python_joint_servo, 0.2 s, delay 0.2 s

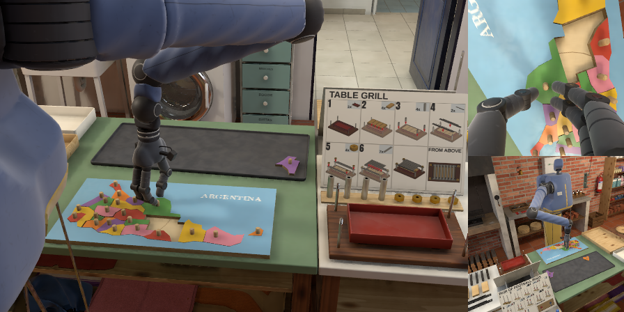R joints 78 46 -113 117 -67 -17 7, 544 -241 850, -7 1 -100, -87 48 7, 21, tips 0 -24 177, 15 19 178, -15 19 178. Torso joints 875. Base. Camera -636 -547 1670, 86 5 -50, 5 -100 -2
arm.servo_j([1.370, 0.810, -1.964, 2.047, -1.168, -0.298, 0.129])
arm.gripper.move(0.021)
arm.move_thumb(0.000, -0.024, 0.177)
arm.move_index(0.015, 0.019, 0.178)
arm.move_middle(-0.015, 0.019, 0.178)
torso.move(0.875)
base.move(0.000, 0.000, 0.000)

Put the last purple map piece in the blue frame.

arm.servo_j([1.408, 0.857, -1.945, 2.041, -1.195, -0.249, 0.081])
arm.gripper.move(0.013)
arm.move_thumb(0.000, -0.019, 0.177)
arm.move_index(0.015, 0.017, 0.178)
arm.move_middle(-0.015, 0.018, 0.178)
